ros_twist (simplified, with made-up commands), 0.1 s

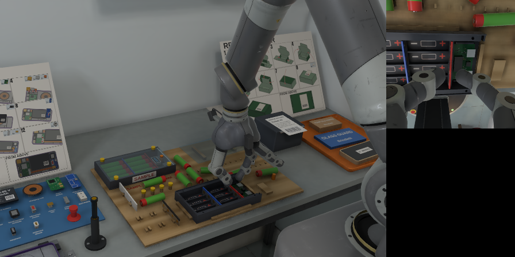R 511 -19 73, 1 -12 -99, 2 -99 12, 13, tips 0 -19 176, 30 122 159, 0 17 178, -30 123 158. Camera -261 594 720, 75 -47 -47, -49 -87 7

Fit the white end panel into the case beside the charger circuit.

twist: {linear: {x: 0.070, y: 0.197, z: 0.025}, angular: {x: 0.00, y: 0.00, z: 0.00}}
gripper: {position: 0.013}
thumb: {thumb_x: 0.000, thumb_y: 0.000, thumb_z: 0.000}
index: {index_x: 0.000, index_y: 0.000, index_z: 0.000}
middle: {middle_x: 0.000, middle_y: 0.000, middle_z: 0.000}
ring: {ring_x: 0.000, ring_y: 0.000, ring_z: 0.000}
